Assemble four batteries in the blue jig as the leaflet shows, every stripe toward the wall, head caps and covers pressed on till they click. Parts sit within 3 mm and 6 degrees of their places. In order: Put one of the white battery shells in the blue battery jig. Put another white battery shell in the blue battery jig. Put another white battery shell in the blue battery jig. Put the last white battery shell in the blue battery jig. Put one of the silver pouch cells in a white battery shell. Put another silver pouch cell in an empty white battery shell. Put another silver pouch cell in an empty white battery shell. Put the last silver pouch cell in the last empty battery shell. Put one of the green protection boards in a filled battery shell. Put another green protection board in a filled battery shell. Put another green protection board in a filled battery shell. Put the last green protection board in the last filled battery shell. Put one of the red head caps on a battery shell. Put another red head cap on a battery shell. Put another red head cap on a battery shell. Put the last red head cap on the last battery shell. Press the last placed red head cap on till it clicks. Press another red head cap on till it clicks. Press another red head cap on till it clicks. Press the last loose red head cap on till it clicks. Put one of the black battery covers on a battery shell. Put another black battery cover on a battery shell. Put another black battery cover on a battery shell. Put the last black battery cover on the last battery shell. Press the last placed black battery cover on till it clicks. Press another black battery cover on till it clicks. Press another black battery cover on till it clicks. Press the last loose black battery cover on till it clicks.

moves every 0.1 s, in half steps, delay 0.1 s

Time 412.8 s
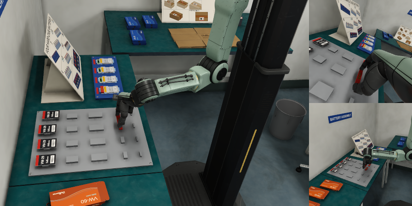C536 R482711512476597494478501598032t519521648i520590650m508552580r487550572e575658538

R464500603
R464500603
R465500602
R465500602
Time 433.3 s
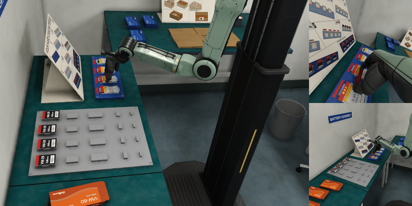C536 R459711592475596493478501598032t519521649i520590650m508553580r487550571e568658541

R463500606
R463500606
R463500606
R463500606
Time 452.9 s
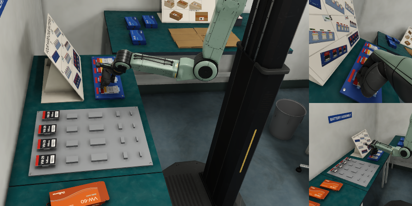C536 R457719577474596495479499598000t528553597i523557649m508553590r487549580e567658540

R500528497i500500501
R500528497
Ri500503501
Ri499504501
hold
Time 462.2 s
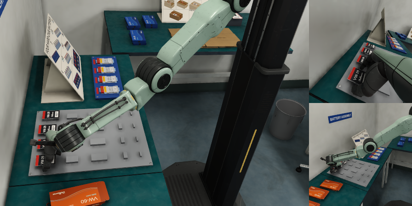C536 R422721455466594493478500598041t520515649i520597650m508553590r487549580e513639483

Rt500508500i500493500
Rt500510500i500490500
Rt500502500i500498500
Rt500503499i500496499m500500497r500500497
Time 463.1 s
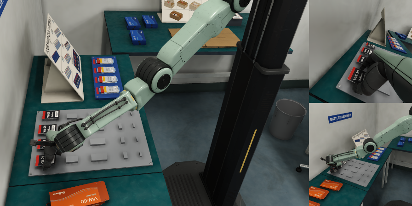C536 R422721455466594493478500598032t519521649i519590650m508553585r487549576e513639483

Rm500500497r500501497
R500490500
R500478500
R502470506
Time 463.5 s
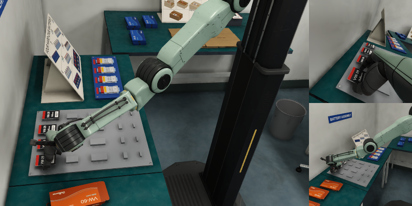C536 R422721455466594493478500598031t520521648i520590650m508553581r487550572e514640484

R506466515
R513470528
R520478538
R525486548
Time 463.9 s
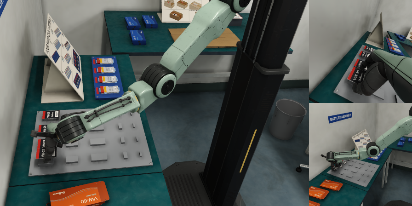C536 R424714458466594492478500598031t520521648i520590650m508553580r487550572e518649489

R528490559
R532494568500500503500
R539496578
R545500589
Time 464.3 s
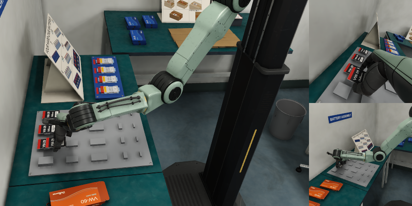C536 R430711471466594492478500597031t520521648i520590650m508553580r487550572e528662500

R545502593501502502500
R546502598501502504500
R545502596
R546502595501500502500
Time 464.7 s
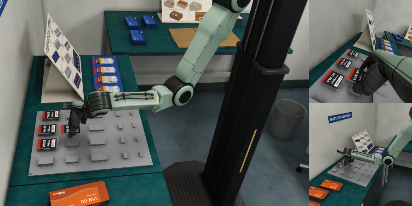C536 R439710491464593491478500598031t520521648i520590650m508553580r487550572e541673514

R548502596502500503500
R548502596
R546502595500502503500
R544500594500502503500
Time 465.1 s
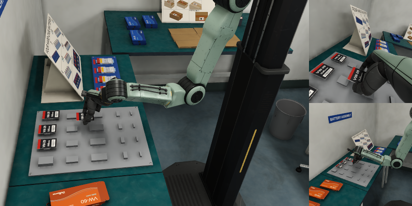C536 R450711512462592491478500597031t520521648i520590650m508553580r487550572e556680527

R542500595502500503500
R539500598502500503500
R533502600501502504500
R528502600
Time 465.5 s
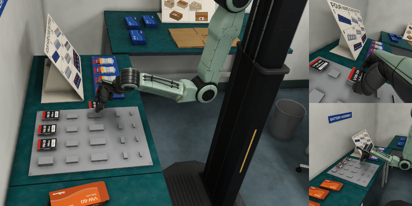C536 R459711533460591491477500597031t520521648i520590650m508553580r487550572e571683536

R524500601502500503500
R520500602502500503500
R515502603
R514506601501502502500
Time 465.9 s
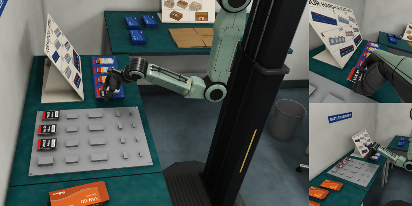C536 R464711555458590490477500597031t520521648i520590650m508553580r487550572e581683539

R511512591501502502500
R508516573t499505500
R505520551
R503524528
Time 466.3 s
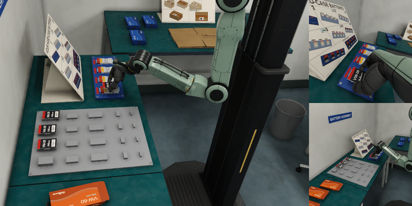C536 R466713575458590490477500597031t520521649i520590650m508553580r487550572e584683537

R501520512
R501510504501500502500
R498500501
Rt501506499i500495500
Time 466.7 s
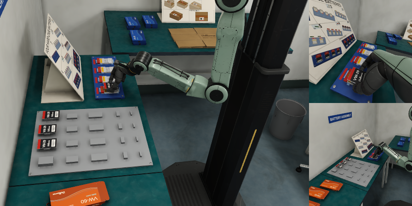C536 R467717579457590491477499597032t519521649i520590650m508553580r487550572e585683537

hold
hold
R500506500500502500500
R500510500502502499500
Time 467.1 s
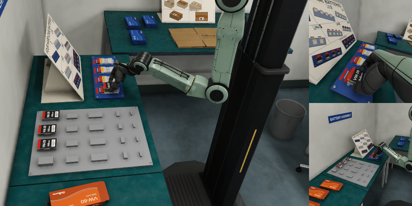C536 R467716579457590491477499597031t519521649i519590650m508553580r487550572e585683537

R498512501500502497500
R498512501
R498510501
R500508500
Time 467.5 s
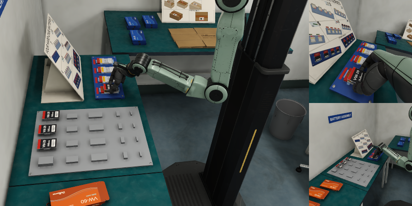C536 R467719579458590492479499598031t519521649i519590650m508553580r487550572e584683537

hold
R503502500
R503502500502500499500
R503502500500500497500t500504500i501496500
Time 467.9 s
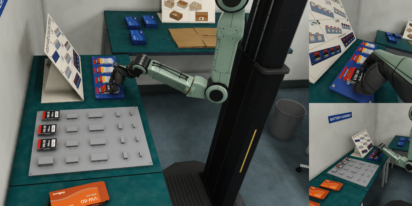C536 R467720579458590492479499598031t520521649i519590650m508553580r487550572e584683537

Rt499501500i500499500
Rt499500500i500501500
Rt499499500
Rt499499500i500501500
Rt499498500i500501500
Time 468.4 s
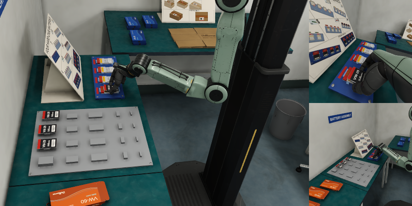C536 R467720579459591492479499598033t521521649i519592650m508553580r487550572e584683537

Rt499496500i500503500
Rt499491500i500508500m500500503r500499502
Rt498490500i500508500m500500506r500499505
Rt498491500i500507499m500500507r500499506
